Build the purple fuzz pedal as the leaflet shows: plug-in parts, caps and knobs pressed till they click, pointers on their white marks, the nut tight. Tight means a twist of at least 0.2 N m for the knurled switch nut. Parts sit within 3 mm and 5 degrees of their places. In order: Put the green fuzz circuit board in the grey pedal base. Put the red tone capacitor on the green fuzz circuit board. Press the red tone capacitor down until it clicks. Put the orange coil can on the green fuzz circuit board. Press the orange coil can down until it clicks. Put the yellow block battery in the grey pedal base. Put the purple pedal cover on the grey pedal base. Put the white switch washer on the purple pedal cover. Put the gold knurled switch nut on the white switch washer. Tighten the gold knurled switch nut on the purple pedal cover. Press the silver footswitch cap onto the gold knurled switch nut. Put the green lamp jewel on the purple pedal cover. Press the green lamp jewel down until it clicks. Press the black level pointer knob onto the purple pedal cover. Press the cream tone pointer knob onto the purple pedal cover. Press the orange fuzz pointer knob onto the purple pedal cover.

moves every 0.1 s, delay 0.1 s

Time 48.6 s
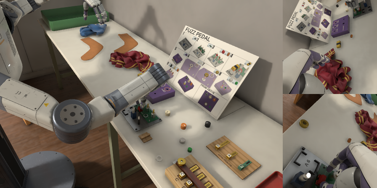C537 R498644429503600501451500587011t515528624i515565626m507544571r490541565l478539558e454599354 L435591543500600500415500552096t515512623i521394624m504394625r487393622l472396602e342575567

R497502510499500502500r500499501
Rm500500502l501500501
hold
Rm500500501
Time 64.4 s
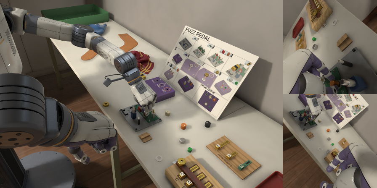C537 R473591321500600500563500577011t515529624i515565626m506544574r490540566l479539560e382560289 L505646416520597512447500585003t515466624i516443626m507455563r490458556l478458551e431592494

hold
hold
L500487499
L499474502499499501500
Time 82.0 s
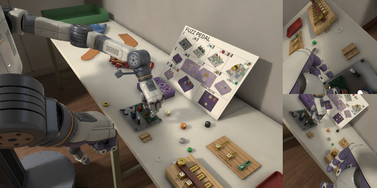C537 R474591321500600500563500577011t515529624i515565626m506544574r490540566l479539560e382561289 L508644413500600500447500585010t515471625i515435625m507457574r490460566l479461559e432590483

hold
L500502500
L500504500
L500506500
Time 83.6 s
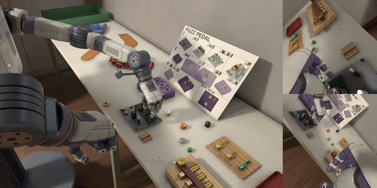C537 R473591321500600500563500577011t515529624i515565626m506544574r490540566l479539560e382561289 L509645413500600500447500585010t515471625i515435625m507457574r490460566l479461559e432591482

hold
L500502501
R500500500e501502500
R499500500e500508499
R499500500500501500500e501509499 L500502500
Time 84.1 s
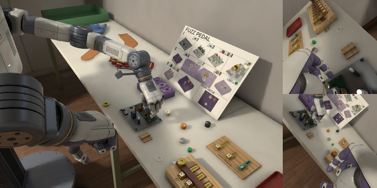C537 R473591321500600500563500577011t515529624i515565626m506544574r490540566l479539560e382562289 L508645413500600500447500585009t515470624i515435625m507457574r490460566l479461559e432591483

Re502509499
R500500500
hold
hold
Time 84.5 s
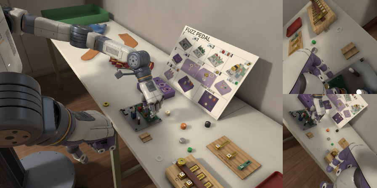C537 R473590321500600500564500577011t515529624i515565626m506544574r490540566l479539560e383564289 L508645413500600500447500585010t515471624i515435625m507457574r490460566l479461559e432591483

L500489500t501506499i500495500e503490504
L500475503t501520499i500484500e504482510
L500463515t500522500i500480500e503477523
L497464531t500515500e500481536
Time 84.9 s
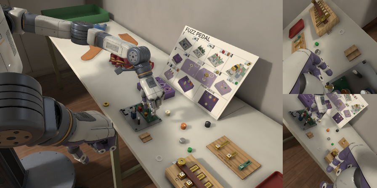C537 R473591321500600500564500577011t515529624i515565626m506544574r490540566l479539560e383564289 L508637415500600500447500585033t515486624i515421625m507457574r490460566l479461559e433585487

L496475549500499500500e495488549
L495488561t500501500
L495500566500499501500
L495504567
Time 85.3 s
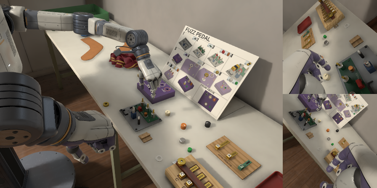C537 R473590321500600500564500577011t515529624i515565626m506544574r490540566l479539560e383564289 L507630437501600500446500584042t515492624i515414625m507457574r490460566l479461559e430583508

L494506566500499501500
L494506566
L495505565
L495506566500499500500
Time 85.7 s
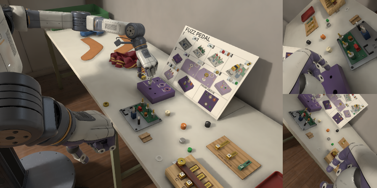C537 R473590321500600500564500577011t515529624i515565626m506544574r490540566l479539560e383564289 L504632461500600500445500583042t515492624i515414625m507457574r490460566l479461559e424586521

L495506565
L494509565e480503527
L495516562500499501500e481503522
L496524554
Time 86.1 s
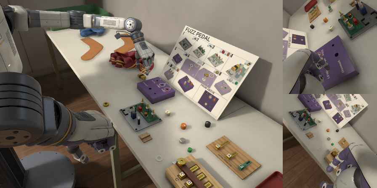C537 R473590321500600500564500577011t515529624i515565626m506544574r490540566l479539560e383564289 L502636490501600500444500583042t515492624i515414625m507457574r490460566l479461559e413588536

L497532537
L499533518
L500529504
L500521500
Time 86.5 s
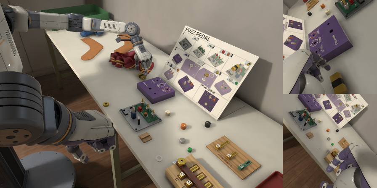C537 R473590321500600500564500577011t515529624i515565626m506544574r490540566l479539560e383564289 L501648500500600500443500582042t515492624i515414625m507457574r490460566l479461559e411594537

L500511500
hold
hold
L500500500
hold
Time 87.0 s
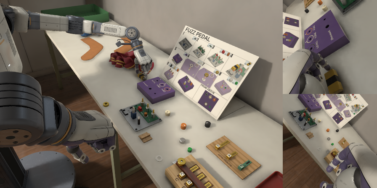C537 R473590321500600500564500577011t515529624i515565626m506544574r490540566l479539560e383564289 L501651500500600500443500582042t515492624i515414625m507457574r490460566l479461559e411596536

L501500499t500495500i500506500
L502500498500501500500
L502499497t500495500i500505500
L501499498500501499500t500496500i500505500
Li500505500
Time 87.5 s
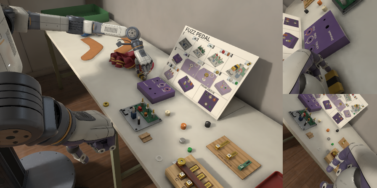C537 R473590321500600500564500577011t515529624i515565626m506544574r490540566l479539560e383564289 L502651499500600500444500583034t515487624i515420625m507457574r490460566l479461559e411595535

Lt500497500i500505500
Lt500496500i500505500
Lt500499500i500501500
Lt500494499i500506499m500500499r500499499l500500499
Lt501488498i501512498m500500497r500500497l500500497
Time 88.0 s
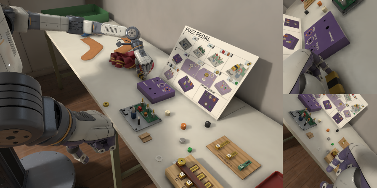C537 R473590321500600500564500577011t515529624i515565626m506544574r490540566l479539560e383564289 L502651499501600500444500583029t515485624i515425625m507457574r490460565l479461559e411596536

L500494499t501484498i502515497
L500481497500499500500m500500497r500500497l501500497
L498471487500492500500t501484498i502516497m500500497r500500497l501499498
L494470469500482500500m500500497r500500497l501499498e493482514
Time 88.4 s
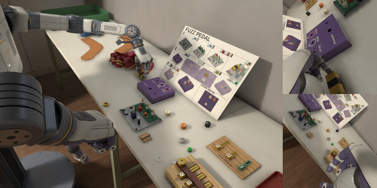C537 R473590321500600500564500577011t515529624i515565626m506544574r490540566l479539560e383564289 L502645497501600500441500581027t515483624i516426625m507457570r490460562l479460555e411593537

L490476455500474500500m500500497r500500497l500500498
L489486449500471500500t501484497m500500497r500500497l500500498e500492503
L489495447499469501500e505511491
L489499445499467500500i501516497m500500497r500499498l500499498e511519481
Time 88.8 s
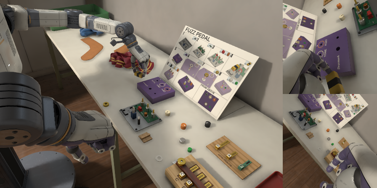C537 R473590321500600500564500577011t515529624i515565626m506544574r490540566l479539560e383564289 L497638478500600501415500553027t515483624i516426625m507456566r491460558l479460553e410590539

L489499442499465500500e518518471
L489499441500465500500e526510461
L488499438500463500500m500499498r499499499l500499499
L489499438500463500500e532503441
